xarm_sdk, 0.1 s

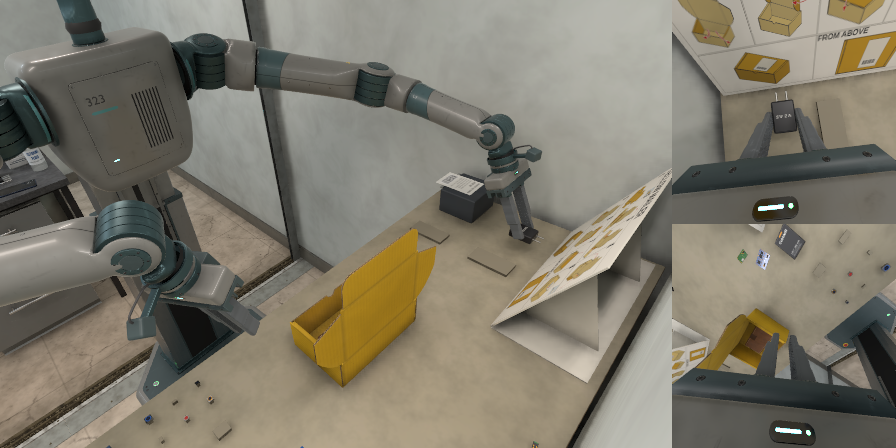R 615 -112 199, 2 37 -93, -92 -36 -17, 19. L 804 580 58, 44 -2 -90, -5 -100 0, 41. Base. Camera 1050 -301 715, -58 56 -60, 73 68 -8
right.set_servo_cartesian([614.6, -112.0, 199.1, -169.8, 19.4, -64.9])
right.set_gripper_position(125)
left.set_servo_cartesian([804.3, 580.1, 58.3, -179.8, -26.0, -3.0])
left.set_gripper_position(271)
base.move(0.0, 0.0, 0.0)

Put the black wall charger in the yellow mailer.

right.set_servo_cartesian([614.1, -112.1, 199.6, -169.7, 19.4, -64.9])
left.set_servo_cartesian([766.4, 528.0, 88.8, -180.4, -26.1, -9.2])
left.set_gripper_position(206)
base.move(-0.1, 0.0, 0.0)
